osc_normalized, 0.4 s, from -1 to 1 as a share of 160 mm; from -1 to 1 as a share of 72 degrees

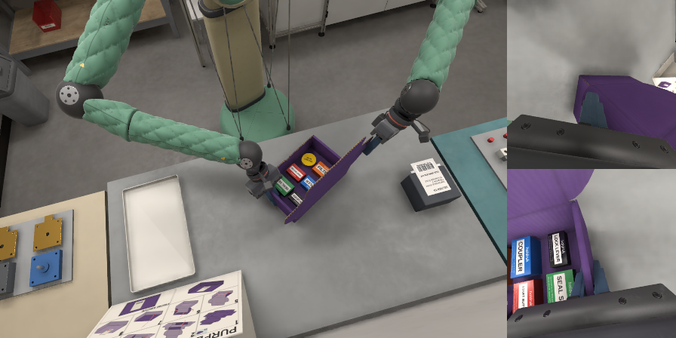R 770 -353 878, 56 9 -82, 16 -99 0, 9. L 827 -47 999, 0 -50 -87, 14 -86 50, 0. Base. Camera 1020 -512 1802, -39 16 -91, 53 84 -8

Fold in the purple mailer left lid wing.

[0.000, -0.001, -0.002, 0.000, -0.002, 0.000, 0.90, -0.217, -0.061, -0.004, 0.022, -0.140, 0.080, 0.99, 0.000, 0.000, 0.000]
